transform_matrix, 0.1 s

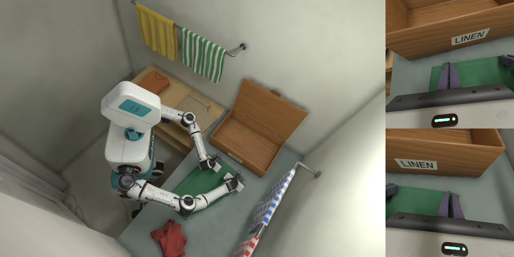R 703 -76 821, 45 47 -76, 72 -69 0, 9. L 573 44 821, 46 46 -76, 72 -69 2, 4. Base. Camera 319 -586 2303, 4 51 -86, 100 0 5
right matrix: 0.522 0.724 0.450 0.703 0.548 -0.689 0.474 -0.076 0.654 -0.001 -0.757 0.821; gripper: 0.009
left matrix: 0.520 0.721 0.457 0.573 0.560 -0.692 0.455 0.044 0.645 0.019 -0.764 0.821; gripper: 0.004
base: 0.000 0.000 0.000

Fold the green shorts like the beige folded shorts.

right matrix: 0.527 0.722 0.449 0.704 0.551 -0.692 0.466 -0.077 0.647 0.002 -0.763 0.815; gripper: 0.008
left matrix: 0.525 0.726 0.444 0.572 0.560 -0.688 0.462 0.048 0.641 0.006 -0.768 0.815; gripper: 0.000
